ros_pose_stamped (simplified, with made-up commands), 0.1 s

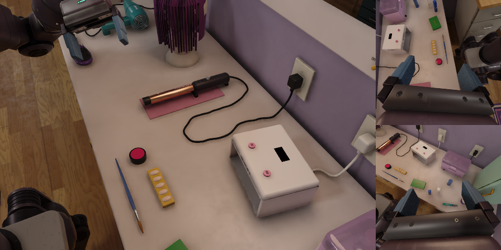R 372 -472 377, 78 34 -53, 53 -81 25, 94. L 463 115 293, -3 -77 -64, -94 25 -25, 94. Camera 403 -481 638, 27 64 -72, 91 -42 -2
right_pose: {position: {x: 0.3719, y: -0.4719, z: 0.3774}, orientation: {x: -0.818, y: -0.307, z: -0.485, w: 0.027}}
right_gripper: {position: 0.0940}
left_pose: {position: {x: 0.4634, y: 0.1149, z: 0.2933}, orientation: {x: 0.509, y: -0.748, z: 0.341, w: 0.254}}
left_gripper: {position: 0.0940}

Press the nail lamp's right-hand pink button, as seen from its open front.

right_pose: {position: {x: 0.3718, y: -0.4719, z: 0.3773}, orientation: {x: -0.818, y: -0.307, z: -0.485, w: 0.027}}
left_pose: {position: {x: 0.4717, y: 0.1046, z: 0.2882}, orientation: {x: 0.509, y: -0.748, z: 0.341, w: 0.254}}
left_gripper: {position: 0.0540}
